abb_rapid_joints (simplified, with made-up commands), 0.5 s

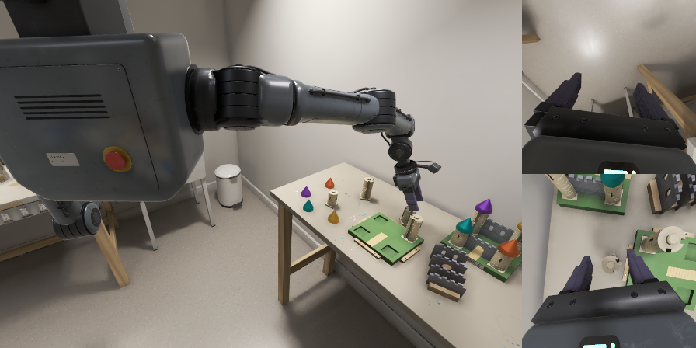R joints 64 70 -94 39 -68 -10 9, 299 -817 961, -27 -36 -89, -81 59 0, 62. L joints 0 -1 17 99 -5 -99 -12, 419 349 876, 0 0 -100, 0 100 0, 94. Torso joints 557. Base. Camera -437 -318 1515, 86 6 -51, 6 -100 -3
T_ROB_R: MoveAbsJ [63.8,69.8,-94.4,39.1,-68.3,-10.3,9.1], v10, fine, tool0;
T_ROB_R: g_MoveTo 62.0;
T_ROB_L: MoveAbsJ [0.2,-0.7,16.7,98.7,-5.1,-98.7,-11.6], v10, fine, tool0;
T_ROB_L: g_MoveTo 94.0;
Set_torso [556.9];
Set_base [0.0,0.0,0.0];

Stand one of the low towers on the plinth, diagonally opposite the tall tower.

T_ROB_R: MoveAbsJ [60.1,65.7,-94.7,32.9,-65.0,-7.2,8.0], v60, fine, tool0;
Set_base [-0.1,-0.2,0.0];
